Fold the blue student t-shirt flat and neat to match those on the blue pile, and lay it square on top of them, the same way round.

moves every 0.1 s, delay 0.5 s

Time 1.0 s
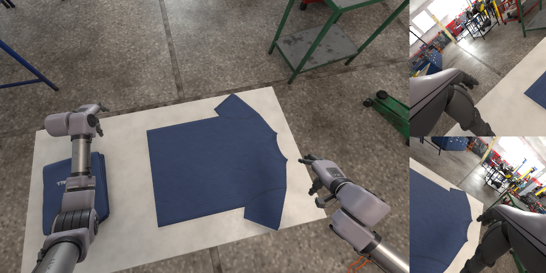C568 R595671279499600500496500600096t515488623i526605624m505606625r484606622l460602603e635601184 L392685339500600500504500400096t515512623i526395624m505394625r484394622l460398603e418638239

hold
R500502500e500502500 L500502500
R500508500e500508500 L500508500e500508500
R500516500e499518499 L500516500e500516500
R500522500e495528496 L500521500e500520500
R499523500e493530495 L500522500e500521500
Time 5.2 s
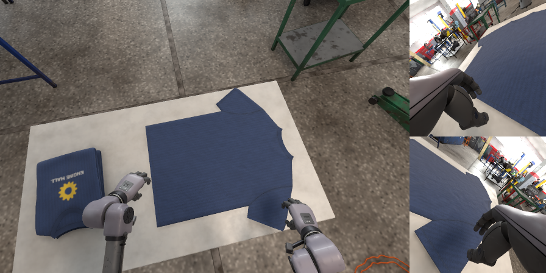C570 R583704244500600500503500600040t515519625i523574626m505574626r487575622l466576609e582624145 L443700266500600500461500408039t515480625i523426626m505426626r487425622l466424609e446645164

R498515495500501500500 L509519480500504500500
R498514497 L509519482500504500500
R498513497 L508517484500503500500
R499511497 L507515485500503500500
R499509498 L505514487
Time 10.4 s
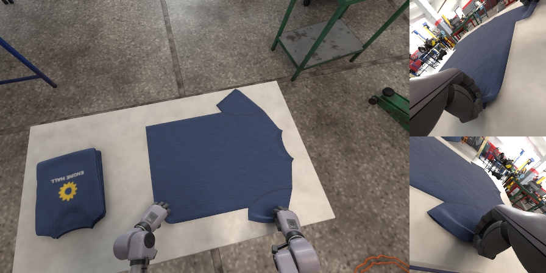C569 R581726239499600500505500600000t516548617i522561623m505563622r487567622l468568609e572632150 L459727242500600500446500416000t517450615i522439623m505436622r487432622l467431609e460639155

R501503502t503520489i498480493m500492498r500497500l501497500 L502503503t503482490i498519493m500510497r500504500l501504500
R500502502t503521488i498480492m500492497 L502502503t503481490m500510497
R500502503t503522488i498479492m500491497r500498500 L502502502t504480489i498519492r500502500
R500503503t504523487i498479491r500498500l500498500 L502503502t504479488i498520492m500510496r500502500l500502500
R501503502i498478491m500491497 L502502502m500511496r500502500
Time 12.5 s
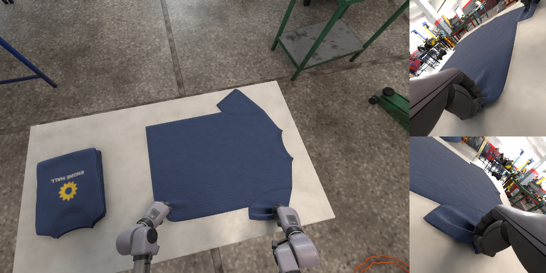C570 R581726243499600500505500600000t517549619i522560625m505558625r489553622l471554609e573633152 L460726245500600500446500416000t516450619i522440625m505442625r489447622l471446609e462640157

R498485505 L500494502498499500500
R498484507499499500500i498474489 L499494503498499500500
R498484509498498500500 L499493503498499500500
R498484511498498500500l500499500 L499493504498498500500
R497483513498498500500m500489495 L499493505498498499500
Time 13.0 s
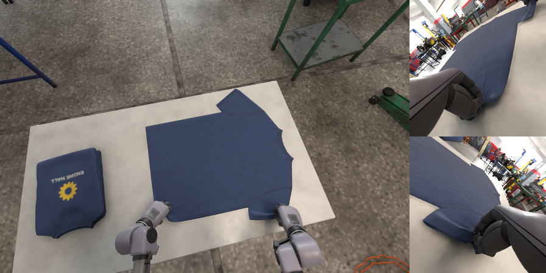C570 R581720244501600498503502600000t517549619i522561626m505558624r489553622l471554609e574632150 L460724245500600498447499415000t516450619i522440626m505441625r489447622l471446609e462640157

R497483515497498499500t504527484i498474488r500499500 L499493506498498499500
R496483517497498499500 L498493507497498500500
R496483519497498500500 L498492508497498500500
R495483522497498500500i498473488m500488494 L498493508497497499500
R495485524497497499500t504527483l500499500 L498494509497497499500
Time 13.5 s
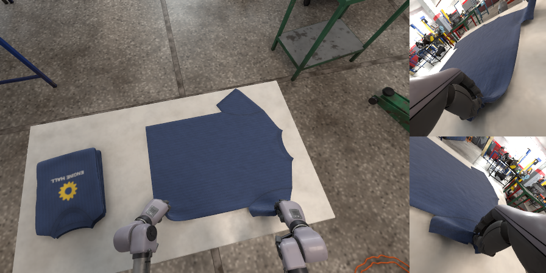C570 R580712248501600495501505600000t516548619i522560626m505557625r489552622l471553609e575632152 L460720247501600495449496414000t516450619i522440626m505442625r489447622l471446609e463640158

R494486525497497500500 L497493510497498500500
R494487528497497500500 L498494510497498500500
R494488529496497499500 L498495511496497500500
R492490530496497500500 L497495512496497500500
R492492532496497500500 L497495512496497500500
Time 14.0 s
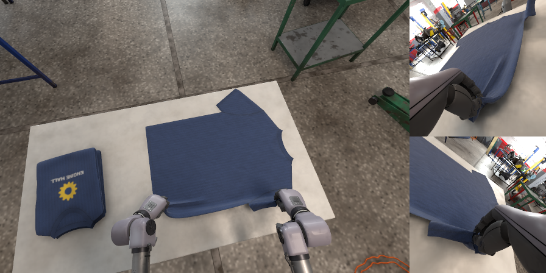C570 R578702259503599489496511599000t516549620i522561626m505557625r489551622l471553609e574639161 L459716251503599489453491412000t516450619i522440626m505442625r489447622l471446609e464642162

R493494533496497500500 L497497512496497500500
R493495533496497500500 L497497513496496499500
R493497533496497499500 L497498512496497499500
R492499533496497499500 L497499512496497500500r500501500
R492502533496497500500 L497500513496497501500
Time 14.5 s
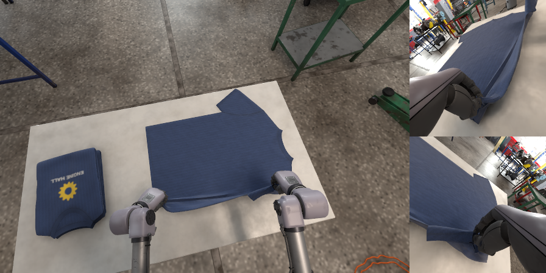C570 R574695275504598482490518598000t516549620i522561626m505557625r489551622l471552609e569649180 L458713256503598482458485411000t516450619i522440626m505442625r489447622l471446609e463646169

R493504532496497500500 L498501512496497500500
R493505531496497500500 L497501512496497500500
R493507529496497500500 L496502510496497500500
R494509528497497500500 L498503510496497500500
R495510526497498500500 L498504510497497500500
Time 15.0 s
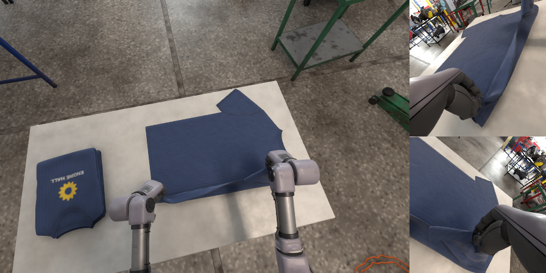C569 R570694291506597476485525596000t516549620i522561626m505557625r489551622l471552609e563654204 L456712262505597476463479410000t516450619i522440626m505442626r489448622l471446609e462649177

R495512524497498500500 L498504509497498500500
R495513523498498500500 L498505508497498500500l500501500
R495514520498498500500 L498505508497498500500
R496514517498498500500 L498505506497498501500
R497515515498498500500 L498506506497498501500
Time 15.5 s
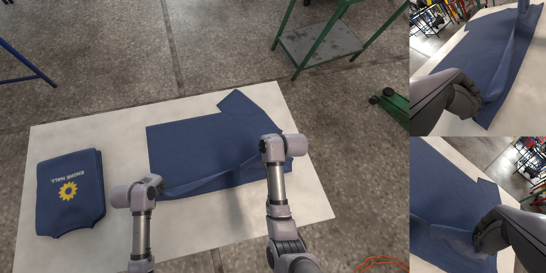C569 R567698307507595468480532592000t516549620i522561626m505557625r489551622l471552609e560652223 L455713268507595469468472409000t516450619i522440626m505442626r489448622l471446609e460652185

R498515514498498500500 L499506505498498500500
R497516512498498500500 L499506504498498500500
R497516510498499500500 L499506504
R498516507499499500500 L499506503498499500500
R499515506499499500500 L500506502
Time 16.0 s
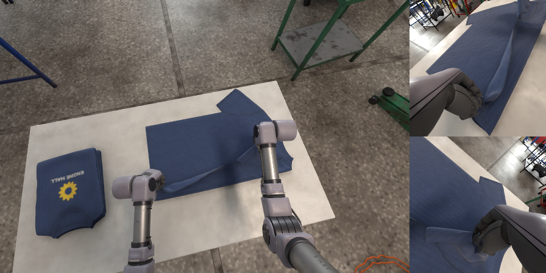C570 R564706319508593464476537590000t516549620i522561626m505557625r489551622l471552609e558649237 L454716272507593464472467410000t516450619i522440626m505442626r489448622l471447609e459653192

R499514504499499501500 L500506501499499500500
R500513503499499501500 L500505501499499500500
R500514502499499500500 L500505501499499501500
R500512502 L500505501499499501500
R500507500
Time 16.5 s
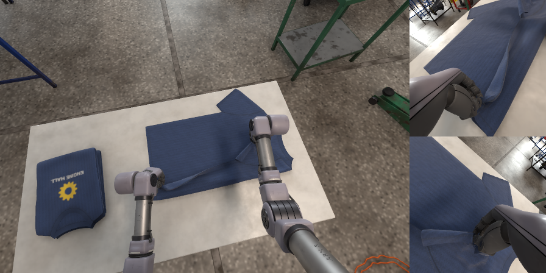C570 R563715324509591460474541587000t516549620i522561626m505557625r489551622l471552609e557645245 L453720274509591460474463411000t516450619i522440626m505442626r489448622l471447609e458653195

hold
hold
R500500500
hold
hold
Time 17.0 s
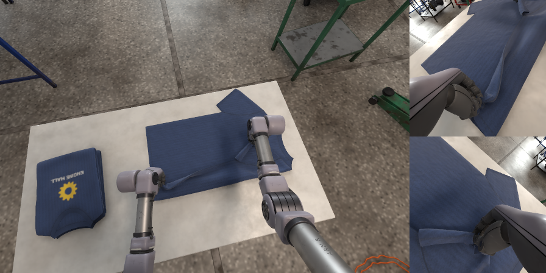C569 R563721325509590458472542586000t516549620i522561626m505557625r489551622l471552609e557643249 L453722275509591459476462411000t516450619i522440626m505442626r489448622l471447609e458653196

R499500502501500500500t503520489i498478491m500491496r500501500l500502500 L500500502501500500500t503483491i498520492m500510495r500498500l500498500
R499500504503500501500t500503499i499488496m500496498r500504500l499505500 L500500504503500500500t501499501i499510497m500505498r500495500l499495500
R498500505505500501500t499487504i500499499m500503500r499508499l499507500 L501500505505500501500t499515505i500501499m500498499r499492500l498493500
R499501505507500501500t498487505i500497499m500501500r499506500 L501500504506500501500t499516506i500502500m500500499r499494500
R498501503507500502500t498482504i500501499m500504500r499507500l499506500 L501500504507500501500t499520505i500498500m500496500r499493500l499494500
R498501503508499502500t499492502i500501500m500501501r500502500l499503500 L500500503508500502500t500509502i500498500m500498500r500498500l499498500
R499501503508499502500t500494500i500504500m500504500r500504500l499505500 L501501502508500502500t500506500i500496499m500496500r500496500l499495500
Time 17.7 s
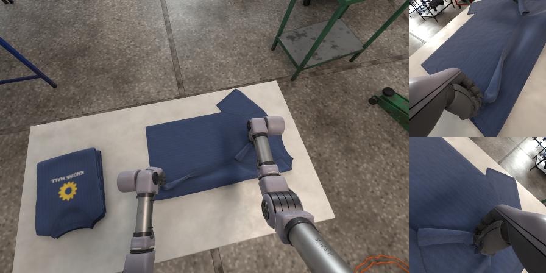C570 R562721326509591460472540587000t516549620i522561626m505557625r489552622l471554609e557643249 L453722276509592461476464410000t516450619i522440626m505442626r489447622l470445609e458653196

R499501502508498502500t501501499i500501500m500501500r500501500l500501500 L500501502508500502500t500499500i500499500m500500501r500500499l500499500
R499501502509498502500t501498500i500504500m500504500r500504500l499504500 L500500502509500502500t500501499i500496500m500497500r500497500l499497500
R499502501509498503500t501500500i500501500m500501500r500501500l500501500 L500500502509500501500i500498500
R499502501508498503500t500496500i500504500m500504500r500504500l499504500 L500501501509500501500t500504500i500495500m500495500r500495500l499495500
R499501502508498502500t500499500i500501500m500501500r500501500l500501500 L500501501509500502500t500502500i500499500m500498500r500498500l500499500
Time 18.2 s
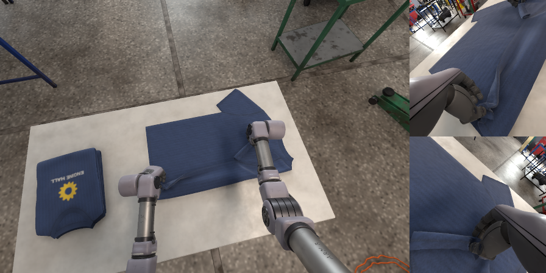C569 R561722329506596473470527592014t514531625i522560625m505561625r488561621l469562609e558646244 L454722278506596473477475406015t515470625i522439625m505439625r488438622l469438609e460653192

R499501501508498502500t500496500i500504500m500504500r500504500l499504500 L500501500508500502500t500504500i500496500m500496500r500496500l499496500
R499502500508498502500t500499500i500501500m500501500r500501500l500501500 L500502499508500502500t500501500i500499500m500499500r500499500l500499500
R500501500507498502500t500496500i500504500m500504500r500504500l499504500 L500502500507499502500t500504500i500495500m500496500r500496500l499496500
R500501500506499502500t500499500i500501500m500501500r500501500l500501500 L500501500506499501500t500502500i500498500m500498500r500498500l500499500
R500501500506499501500t500496500i500504500m500504500r500504500l499503500 L501501500506500501500t500505500i500496500m500495500r500495500l499496500
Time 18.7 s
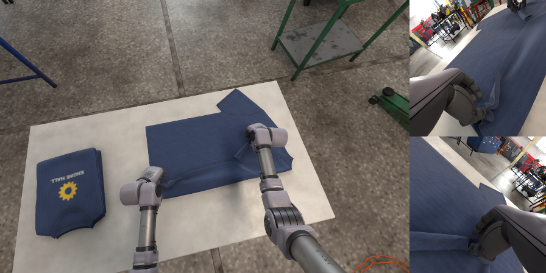C570 R561723331503599490466511593020t515529624i522564625m505565625r488565622l468566609e560648238 L453723280503599490477491403023t515472624i522434625m505434625r488434621l468433609e462651186

R500501499505499501500t500493500i501506500m500506500r499506500l499505500 L500501499505500501500t500506500i500495500m500495500r500495500l499495500
R500501499i501507500m500506500r499507500l499506500
hold
Rr500502500 L500500501r500499500
hold
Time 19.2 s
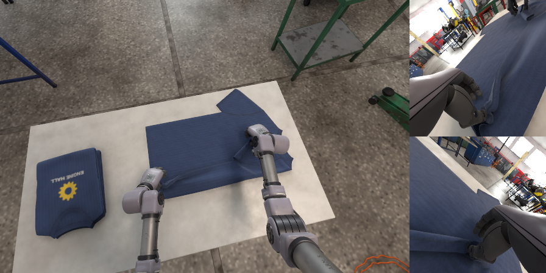C570 R560723331500600503463497593027t515526624i522568625m505568625r487568622l467569609e561650233 L453723280500600503478503402030t515476624i523430625m505430625r487430622l467430609e463650181

hold
hold
hold
R499500499
hold
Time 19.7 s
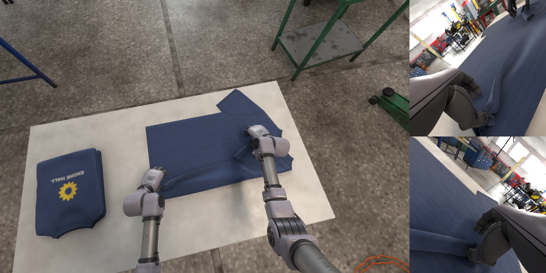C569 R560724331499600505462495592039t515520624i523575625m505574625r487575622l466575610e562650232 L453724280499600505478504402039t515481624i523426625m505426625r487426622l466425609e463650181

Lt501501501
hold
hold
Lt500501500
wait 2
R499501503501500500500 L498501502501500500500
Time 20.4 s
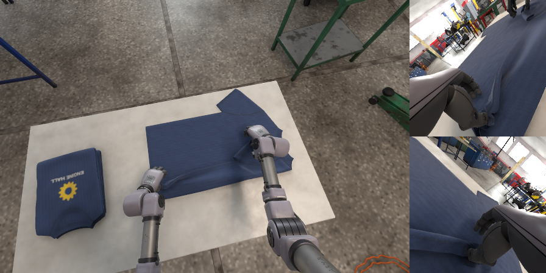C570 R560724331499600505462495592039t515520624i523575625m505574625r487575622l466575610e561650231 L453724280499600505478504402040t515481625i523426625m505426625r487426622l466425609e463650181

R498501506 L496501504t499500500
R497500508 L495501506501501501500
R497500509501500500500 L494501507
R497501509 L493501508501500500500t500499500
R497501510502500501500 L493500508502500500500
R496500511 L493500509502500501500
R497500512501500500500 L492500509
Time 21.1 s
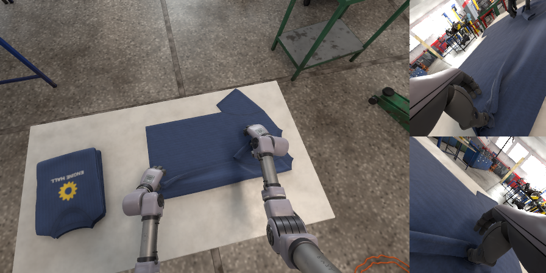C570 R559724333499600506462494592040t515519624i523575625m505574625r487575622l466575610e561650234 L452724282499600506478505403040t515482625i523426625m505426625r487426622l466425609e462650182

R496500513501499500500 L491500510
R495500513 L491500511501500500500
R495500514 L492500512
R495500515 L491500511
R496499514 L491499511
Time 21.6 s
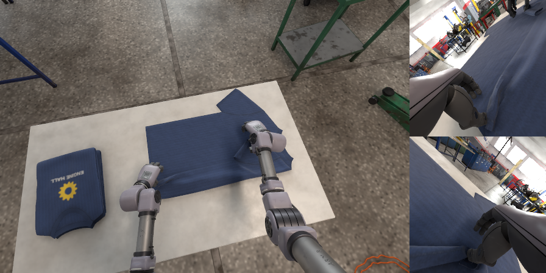C570 R558724339498600508462492592040t515519624i523575625m505574625r487575622l466575610e560648240 L448724286498600508478507403040t515481625i523426625m505426625r487426622l466425609e458652185

R496499513 L492499511
R497499511 L494498510
R497497511 L495496509
R498495509 L496494508
R498494507 L496493508
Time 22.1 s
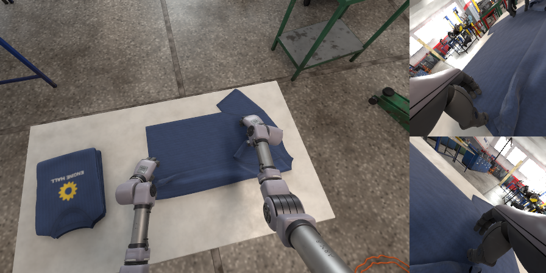C570 R555724347498600508462491592040t515519624i523575625m505574625r487575622l466575610e558643249 L443724293498600509478508403040t515481625i523426625m505426625r487426622l466425609e453653190

R498492506 L497492507
R499491505 L497492506
R499492505 L498493505
R499493504 L499494504
L499496503
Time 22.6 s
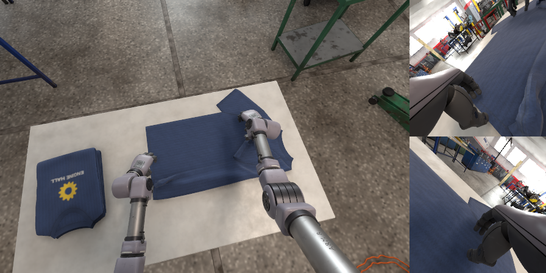C569 R553722352498600508461492592040t515519624i523575625m505574625r487575622l466575610e557639255 L440721298498600509478508403040t515481625i523426625m505426625r487426622l466425609e450654194

R500499500
R500500500
hold
hold
hold
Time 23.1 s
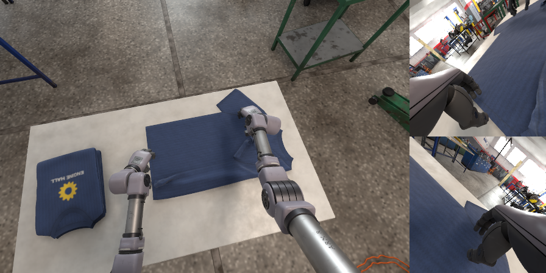C569 R553718354498600508461492592040t515519624i523575625m505574625r487575622l466575610e557639256 L439718300498600509478508403040t515481625i523426625m505426625r487426622l466425609e449654196

B504501505
B517503517
B531505531
B539506539
L499498503 B536505535
B524503524
hold
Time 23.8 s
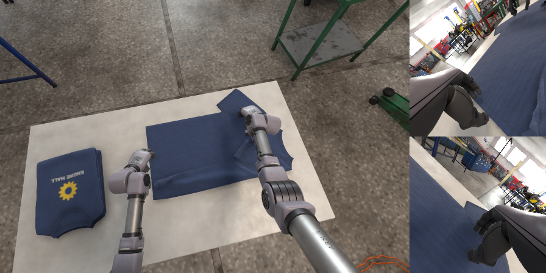C570 R551718355498600508461492592040t515519624i523575625m505574625r487575622l466575610e555639260 L438718300498600509479508403040t515481625i523426625m505426625r487426622l466425609e449654198

R502502495
hold
hold
hold
hold
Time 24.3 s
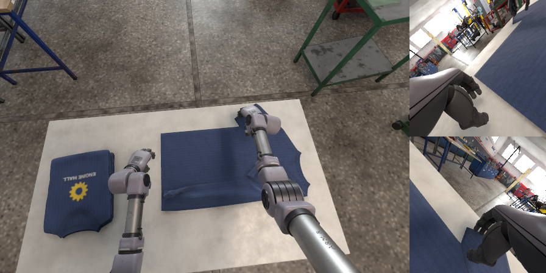C569 R546718358498600509461491592040t515519624i523575625m505574625r487575622l466575610e551639258 L433718302498600509478508403040t515481625i523426625m505426625r487426622l466425609e444654197

hold
hold
hold
hold
Re500505498 Le500503499
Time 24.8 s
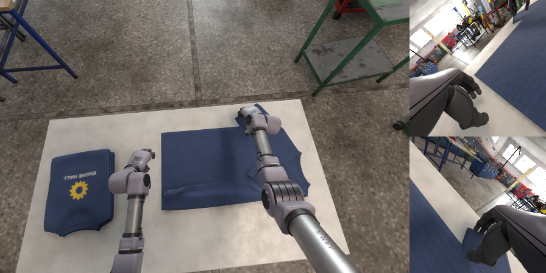C568 R550714358498600508462492592040t515519624i523575625m505574625r487575622l466575610e554635259 L437714304498600509477508403040t515481625i523426625m505426625r487426622l466425609e446650200

R500499500e500509496 L500499500
Re500512495 Le500508498
Re500514494 Le500510498
Re500517494 Le500513498
Re500518494 Le500514498
Re500520494 Le500516498
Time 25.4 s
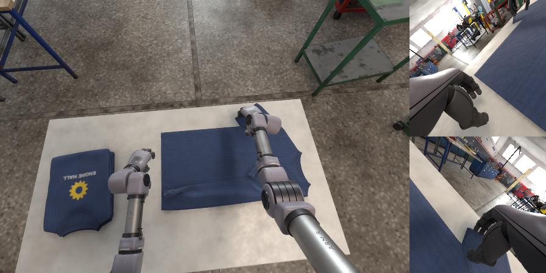C568 R550714358498600508462491592040t515519624i523575625m505574625r487575622l466575610e554636259 L437713304498600509477508403040t515481625i523426625m505426625r487426622l466425609e446651199

Re500521494 Le500518498
Re500522495 Le500519498
Re500522496 Le500519499
Re500522496 Le500520500
Re499522497 Le500520500
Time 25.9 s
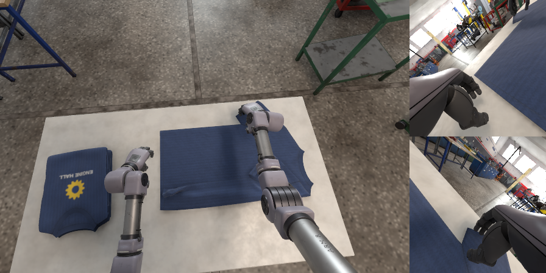C569 R552711354498600508462491592040t515519624i523575625m505574625r487575622l466575610e556642251 L438711300498600509478508403040t515481625i523426625m505426625r487426622l466425609e448655194

Re499521498 Le500520501
Re500521499 Le500521502
Re500521500 Le500521502
Re499521500 Le500521503
Re499520501 Le500520503
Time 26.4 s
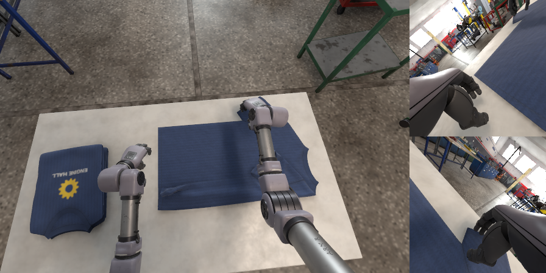C568 R550698358498600508462491592040t515519624i523575625m505574625r487575622l466575610e552642253 L436698305498600509477508403040t515481625i523426625m505426625r487426622l466425609e445653199

Re499520501 Le500521504
Re499520502 Le500521505
Re499519502 Le499521506
Re499516503 Le499518505
R500500501e500513502 Le500514505
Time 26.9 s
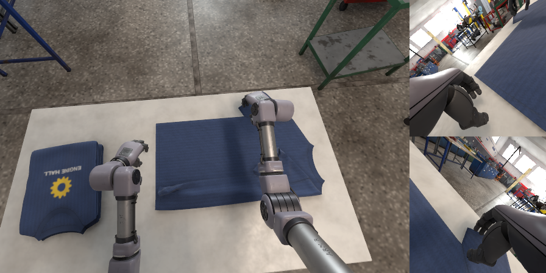C569 R549688354498600508461491592040t515519624i523575625m505574625r487575622l466575610e553644249 L436688300498600509478508403040t515481625i523426625m505426625r487426622l466425609e446655195

Re500510502 L500501500e500511504
R500501500e500508502 Le500509503
Re500506501
hold
hold
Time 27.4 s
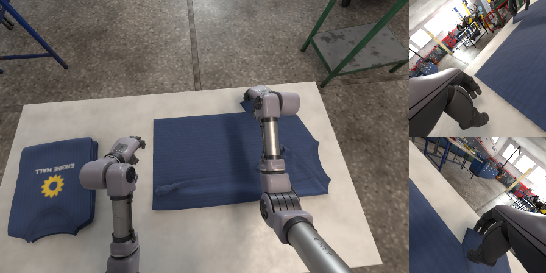C569 R547677356498600508461491592040t515519624i523575625m505574625r487575622l466575610e551642252 L434677301498600509478508403040t515481625i523426625m505426625r487426622l466425609e445653199

hold
hold
R501501502t500503500i500497500m500497500r500497500l501498500 L500500504500503500500t500496500i500503500m500503500r500503500l501502500
R503500504499499500500t500506500i500498500m500499500r500496500l501497500 L501498507499506500500t500495499i500502500m500501500l501503500
R504500506t501518496i499491499m500495499 L502497510499508500500t501482496i499508499m500504499
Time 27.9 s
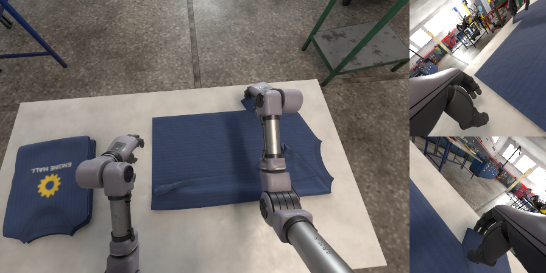C569 R547671355498600508461491592040t515519624i523575625m505574625r487575622l466575610e550638251 L434671301498600509478508403040t515481625i523426625m505426625r487426622l466425609e444650199

R505500506499499500500t500501500i500498500m500498500 L503497511499509500500t500499500i500501500m500501500
R505500505499499499500m500499500 L502497511499509500500t501493499i500504500m500503500
R506500506499498499500 L502497512499510500500t500508502i500498501m500500501
R506500507499498500500 L503497514498511500500
R506499508499498500500 L504497515498512500500i500498500m500499500
R506500508498498499500 L505497516499513500500
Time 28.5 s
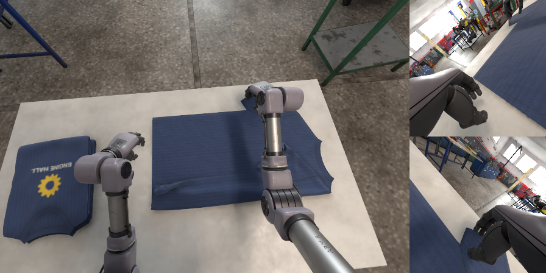C569 R548671357498600507460493591025t516530623i522569625m505571625r487571622l467572610e552637254 L434670304499600508469507405025t515470623i522431625m505429625r487428622l467428609e440650205

R506500508 L504498516499514500500
R507500509498499500500 L505498517498514500500
R507500509498498500500 L505499517498514500500
R507500510499498499500 L506499517498514500500
R507500509499498499500 L506499516498515500500
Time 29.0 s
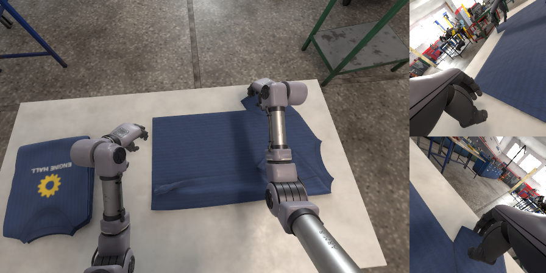C569 R551671361499600505457495590033t515523624i523570625m505571625r487571622l467572610e555634259 L436668311500600505450504414032t515476625i523429625m505429625r487428622l467428609e435649216

R506500509498498500500 L506500517499515500500
R507500509498498500500 L506500518499515500500
R507500509500498500500 L507501517499514500500
R506501508500498500500 L507502516500514500500
R506503507500497500500 L507504514500514500500
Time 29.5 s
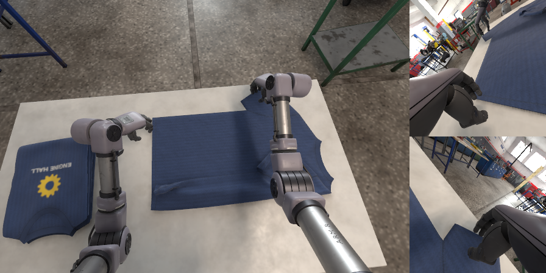C569 R555671366500600501453499588033t515523624i523570625m505571625r487571622l467572610e557628266 L439667321500600501426501432032t515477625i523429625m505429625r487428622l467428609e433645231

R506503508 L506505515500513500500
R506504508500498500500 L506506515500513500500
R504504507500498500500 L507507513500512500500
R504504507500498500500 L507508512500511500500
R505505506500498500500 L506508511500511501500
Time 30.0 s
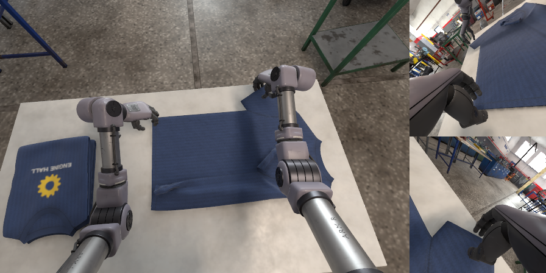C569 R558671370500600500450500587033t515523624i523570625m505571625r487571622l467572610e560622272 L442668329500600500412500453032t515477625i523429625m505429625r487428622l467428609e435639245

R505504506 L505507511501510501500
R504503505500499500500 L505506510501509500500
R503503504500499500500 L505506509500508500500
R503503504 L504506507500507500500
R502501503500499500500 L502503504
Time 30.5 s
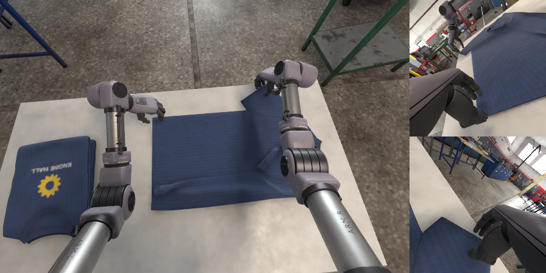C569 R561674374500600500446500584033t515523624i523570625m505571625r487571622l467572610e561615277 L446673337500600500403500477032t515477625i523429625m505429625r487428622l467428609e437631257

R500501500500499500500
hold
hold
R500500500501500500500 L501501500
R500502500 L501503500
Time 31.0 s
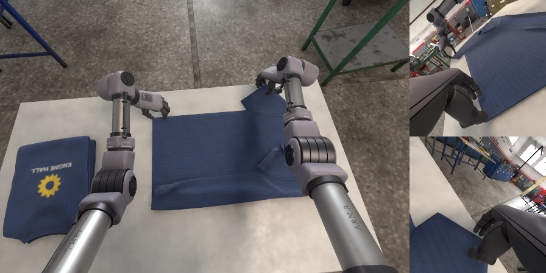C569 R563675377500600500445500584033t515523624i523570625m505571625r487571622l467572610e562608282 L448675341500600500400500490032t515477625i523429625m505429625r487428622l467428609e439625264

R500504499501500501500 L501505499500500499500
R500504500502500501500 L501505499
R500504500 L501503499500500499500
R500503500501500501500 L501503499
R500502500501500501500
